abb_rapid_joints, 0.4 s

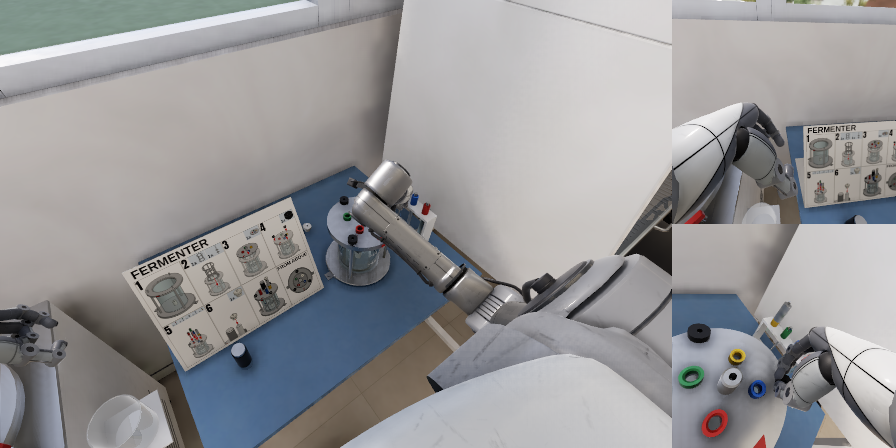R joints 8 30 -6 102 -3 -93 71, 549 -507 973, 1 1 -100, 45 -89 0, 9, tips 17 40 131, 25 56 130, 14 76 136, -11 46 60. L joints 50 80 -85 134 4 -42 132, 539 205 1121, 12 -56 -82, -98 -21 0, 18, tips 16 -27 122, 18 -75 123, 7 -47 80, -11 -43 71. Torso joints 921. Base. Head -34 48. Camera 124 -40 1617, 55 -38 -75, -56 -83 0
T_ROB_R: MoveAbsJ [7.8,30.5,-5.7,101.8,-3.4,-93.3,71.4], vmax, fine, tool0;
T_ROB_R: g_MoveTo 9.3;
T_ROB_R: Set_thumb [17.2,40.5,131.1];
T_ROB_R: Set_index [24.8,56.4,130.4];
T_ROB_R: Set_middle [14.3,75.6,135.8];
T_ROB_R: Set_ring [-10.9,46.1,60.3];
T_ROB_L: MoveAbsJ [49.9,80.1,-85.4,134.5,3.6,-41.7,132.3], vmax, fine, tool0;
T_ROB_L: g_MoveTo 17.8;
T_ROB_L: Set_thumb [15.8,-27.0,122.4];
T_ROB_L: Set_index [17.6,-74.8,123.3];
T_ROB_L: Set_middle [7.0,-47.2,80.0];
T_ROB_L: Set_ring [-10.6,-43.3,71.2];
Set_torso [920.7];
Set_base [0.0,0.0,0.0];
Set_head [-33.9,48.0];

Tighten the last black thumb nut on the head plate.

T_ROB_R: MoveAbsJ [6.2,31.8,-5.6,102.4,-1.4,-90.9,68.6], vmax, fine, tool0;
T_ROB_R: g_MoveTo 37.4;
T_ROB_R: Set_thumb [14.9,25.7,134.7];
T_ROB_R: Set_index [26.2,85.6,136.2];
T_ROB_R: Set_middle [7.7,76.9,135.3];
T_ROB_R: Set_ring [-10.8,43.6,70.2];
T_ROB_L: MoveAbsJ [50.2,79.8,-85.5,134.7,3.8,-42.3,132.2], vmax, fine, tool0;
T_ROB_L: g_MoveTo 17.4;
T_ROB_L: Set_thumb [16.1,-27.1,122.4];
T_ROB_L: Set_index [17.9,-74.6,123.4];
T_ROB_L: Set_middle [7.0,-47.2,80.1];
T_ROB_L: Set_ring [-10.6,-43.9,71.1];
